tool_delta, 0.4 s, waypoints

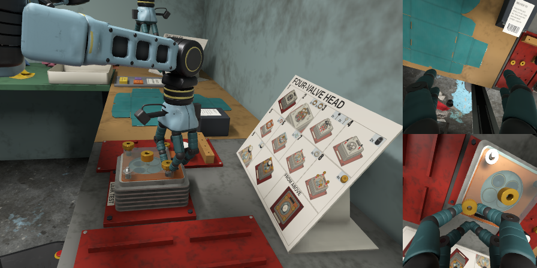R -35 297 556, 0 100 0, -59 -1 81, 19, tips 18 -18 130, 19 17 130, -19 5 130, -19 -5 130. L -197 123 1111, 0 100 0, 48 0 -88, 112, tips 19 66 131, 19 -66 131, -19 -66 131, -19 66 131. Base. Camera 1213, 3 38 92, 100 -7 0

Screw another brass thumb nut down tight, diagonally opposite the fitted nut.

R501495499501500531486t501527487i500462476m500466473r500534473 L500499500500500500500 B500500500
